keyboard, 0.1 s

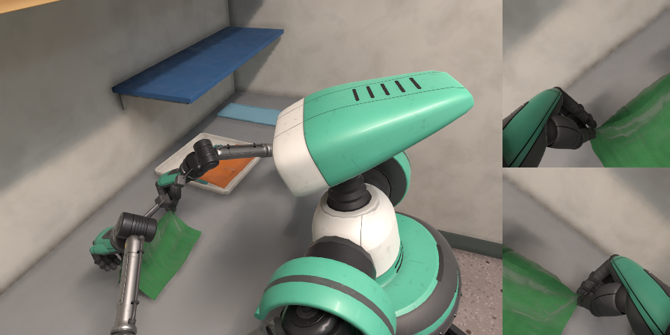R -265 658 788, -13 99 -3, -93 -11 35, 0, tips 14 40 125, 21 53 126, 4 50 126, -12 48 122, -28 49 109. L -348 659 598, -8 99 12, 88 12 -46, 0, tips 15 -39 125, 23 -51 126, 4 -51 126, -13 -47 121, -28 -49 109. Base. Camera 760, -3 56 83, 100 5 0

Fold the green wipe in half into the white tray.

R> d3 r11 s1 j2 L> d3 r10 i1 j2
